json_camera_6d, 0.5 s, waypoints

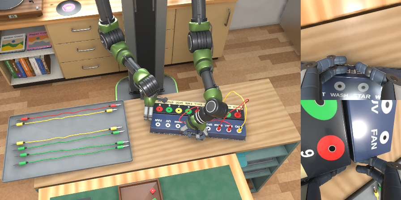R -6 83 1491, -4 83 55, -13 54 -83, 20, tips 0 -18 129, 12 21 131, -12 17 131. L 204 177 1411, 0 66 75, -99 -9 8, 16, tips 0 18 130, 12 -17 130, -12 -14 130. Base. Camera 1269, 0 -59 -81
{"right": {"position": [-0.006, 0.083, 1.491], "rotation": [0.991, 0.107, -0.085, -0.130, 0.544, -0.829], "gripper": 0.020, "thumb": [0.000, -0.018, 0.129], "index": [0.012, 0.021, 0.131], "middle": [-0.012, 0.017, 0.131]}, "left": {"position": [0.204, 0.177, 1.411], "rotation": [-0.120, 0.746, -0.656, -0.993, -0.092, 0.076], "gripper": 0.016, "thumb": [0.000, 0.018, 0.130], "index": [0.012, -0.017, 0.130], "middle": [-0.012, -0.014, 0.130]}, "base": [0.000, 0.000, 0.000]}

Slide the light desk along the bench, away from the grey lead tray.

{"right": {"position": [0.079, 0.069, 1.498], "rotation": [0.999, 0.033, -0.033, -0.045, 0.543, -0.838], "gripper": 0.017, "thumb": [0.000, -0.017, 0.129], "index": [0.012, 0.017, 0.130], "middle": [-0.012, 0.016, 0.131]}, "left": {"position": [0.288, 0.152, 1.431], "rotation": [-0.047, 0.751, -0.658, -0.999, -0.035, 0.032], "gripper": 0.020, "thumb": [0.000, 0.018, 0.130], "index": [0.012, -0.017, 0.130], "middle": [-0.012, -0.020, 0.131]}, "base": [0.000, 0.000, 0.002]}
